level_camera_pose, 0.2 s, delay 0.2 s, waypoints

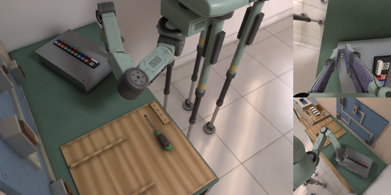R -175 828 896, 0 100 0, -68 0 -73, 15. Base. Camera 923, -1 80 60, 100 1 0
R456707474500600500432500427015 B500500500

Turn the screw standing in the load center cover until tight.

R457707475500600500508500400014 B500499500
